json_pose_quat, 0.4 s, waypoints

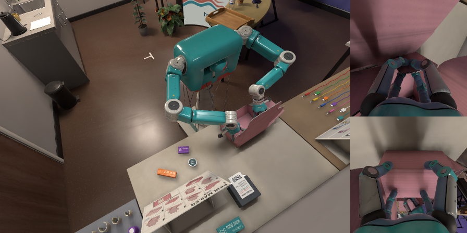R 500 -154 103, 1 34 -94, -71 66 23, 84, tips 0 -49 123, 49 0 123, 0 48 123, -48 0 123. L 512 80 50, 53 -1 -85, 61 70 37, 1, tips 0 8 123, 8 0 122, 0 -7 123, -7 0 123. Base. Camera 799 -632 1035, -53 21 -82, 51 85 -11
{"right": {"position": [0.500, -0.154, 0.103], "rotation": [0.069, -0.381, 0.909, 0.156], "gripper": 0.084, "thumb": [0.000, -0.049, 0.123], "index": [0.049, 0.000, 0.123], "middle": [0.000, 0.048, 0.123], "ring": [-0.048, 0.000, 0.123]}, "left": {"position": [0.512, 0.080, 0.050], "rotation": [0.257, 0.375, 0.885, 0.102], "gripper": 0.001, "thumb": [0.000, 0.008, 0.123], "index": [0.008, 0.000, 0.122], "middle": [0.000, -0.007, 0.123], "ring": [-0.007, 0.000, 0.123]}, "base": [0.000, 0.000, 0.000]}

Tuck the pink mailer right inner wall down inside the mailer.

{"right": {"position": [0.501, -0.150, 0.091], "rotation": [0.057, -0.381, 0.912, 0.141], "gripper": 0.087, "thumb": [0.000, -0.050, 0.123], "middle": [0.000, 0.051, 0.123], "ring": [-0.049, 0.000, 0.123]}, "left": {"position": [0.512, 0.081, 0.046], "rotation": [0.249, 0.377, 0.887, 0.097], "gripper": 0.000, "thumb": [-0.001, -0.002, 0.118], "index": [-0.008, 0.001, 0.112], "middle": [-0.002, 0.010, 0.112], "ring": [0.007, 0.001, 0.116]}, "base": [0.001, 0.000, -0.001]}
